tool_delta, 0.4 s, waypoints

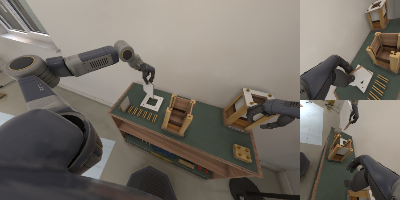R 433 366 192, 0 100 -1, -63 1 77, 28, tips 14 25 125, 24 68 125, 6 69 125, -10 40 66, -21 39 59. L -9 391 474, -1 100 -1, -79 -1 -61, 2, tips 15 -38 124, 23 -54 126, 7 -54 125, -10 -43 56, -22 -42 51. Base. Camera 752, 0 76 65, 100 0 0

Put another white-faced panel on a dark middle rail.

R500500500500500500499t500500500i500500500r500500500l500500500 L572454473500500559498t502481493i498510496m499509496r500500500l500500500 B500500500
